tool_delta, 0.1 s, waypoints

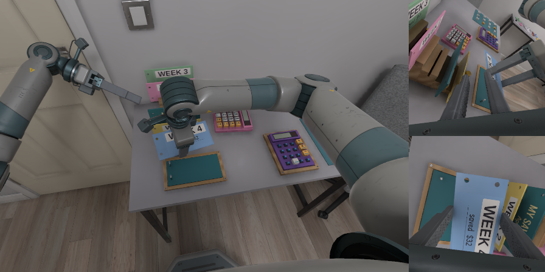R -86 527 382, -13 95 27, -33 -30 90, 91. L -220 444 487, 86 51 -7, 33 -65 -68, 30. Base. Head -10 53. Camera 659, 0 80 60, 100 0 0

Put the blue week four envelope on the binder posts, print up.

R489438538532494519495 L548460479525500536500 B500500500 E504496
